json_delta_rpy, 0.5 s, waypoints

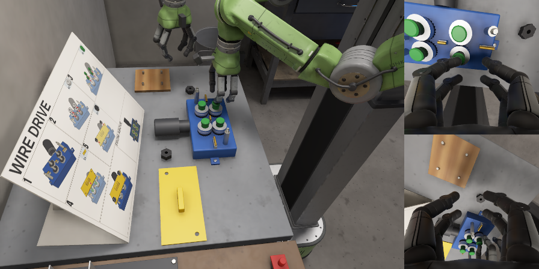R 451 -143 142, 0 0 -100, -91 -41 0, 38, tips 19 -27 146, 18 27 146, -18 28 147, -18 -27 147. L 329 6 93, 2 1 -100, 8 -100 -1, 33, tips 19 24 146, 18 -24 144, -18 -24 147, -18 24 147. Base. Camera 498 649 635, -13 -66 -74, -99 13 6

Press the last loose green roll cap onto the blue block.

{"right": {"position": {"x": 2.4, "y": -0.9, "z": -1.1}, "rotation": {"roll": 0.0, "pitch": 0.1, "yaw": -0.2}, "grip": 0.31, "index": {"index_x": 0.0, "index_y": 0.6, "index_z": 0.0}, "middle": {"middle_x": 0.0, "middle_y": 0.0, "middle_z": 0.1}, "ring": {"ring_x": 0.0, "ring_y": -0.7, "ring_z": 0.0}}, "left": {"position": {"x": 0.0, "y": 0.1, "z": 4.9}, "rotation": {"roll": -0.5, "pitch": 1.5, "yaw": -0.3}, "grip": 0.27, "thumb": {"thumb_x": 0.0, "thumb_y": 0.1, "thumb_z": 0.4}, "index": {"index_x": 0.0, "index_y": -1.0, "index_z": 5.0}, "middle": {"middle_x": 0.0, "middle_y": -0.1, "middle_z": -0.1}, "ring": {"ring_x": 0.0, "ring_y": -0.4, "ring_z": 0.1}}, "base": {"forward": 0.5, "left": 0.2, "turn_left": 0.0}}
